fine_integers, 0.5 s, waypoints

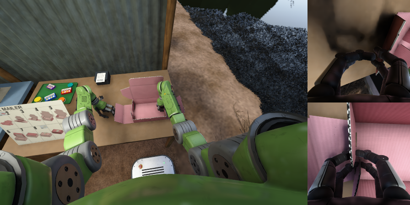R 511 -139 19, -11 -1 -99, -4 100 -1, 0, tips 19 -16 147, 18 -1 139, -18 7 144, -18 -7 144. L 516 288 29, -25 -35 -91, -1 -93 36, 5, tips 19 44 146, 18 22 113, -18 -16 147, -18 42 146. Base. Camera 102 -7 816, 52 -7 -85, -14 -99 0
51058,-13903,1927,639,-30344,138,0,1855,-1568,14720,1842,-131,13860,-1842,673,14399,-1842,-743,14408,51595,28780,2910,27564,-781,-3444,536,1889,4383,14632,1842,2246,11295,-1842,-1621,14655,-1842,4181,14640,0,0,0

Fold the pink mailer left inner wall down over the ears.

50924,-13929,1704,664,-30327,66,0,1845,-1033,14559,1842,-1004,13328,-1842,-535,13800,-1842,567,13811,51494,24963,2421,26869,-919,-3358,10,1789,3692,14444,1842,2262,10294,-1842,-1609,14659,-1842,5222,14699,9,-6,-3
